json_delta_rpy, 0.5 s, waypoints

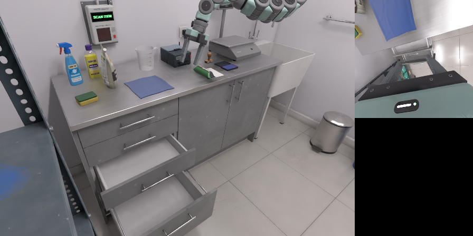R 335 570 1103, -2 34 -94, -6 -94 -34, 78. Base. Camera -451 1181 1457, 67 -46 -58, -56 -83 2

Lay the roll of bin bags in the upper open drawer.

{"arm": {"position": {"x": 105.9, "y": -156.5, "z": -64.8}, "rotation": {"roll": -12.8, "pitch": -8.4, "yaw": 1.3}}}
